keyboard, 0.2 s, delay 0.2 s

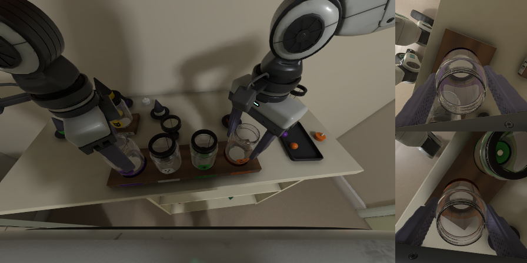R 123 305 198, 0 100 0, -56 0 83, 76. L -193 305 164, -1 100 0, -58 -1 82, 76. Base. Head 0 52. Camera 1308, 0 79 61, 100 0 0

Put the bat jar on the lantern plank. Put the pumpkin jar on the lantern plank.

R> f3 z15 L> f3 z15
